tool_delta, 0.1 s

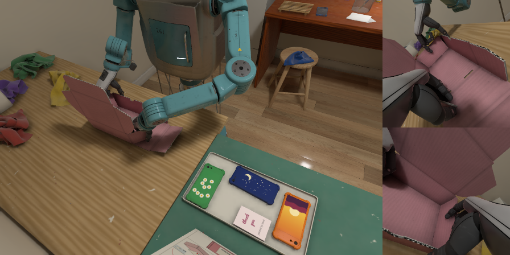R -374 603 701, 0 100 1, -70 0 -71, 54, tips 16 -1 124, 18 92 126, 6 43 75. L -223 647 530, -1 100 -1, 88 1 -48, 14, tips 15 -33 124, 21 -60 125, 4 -63 125. Base. Camera 664, -5 75 66, 100 6 0

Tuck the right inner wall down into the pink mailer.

R496503502500499502503t500500500i494507499m500500500 L503503517499501500496t501498500i500501500m500501500 B500500500
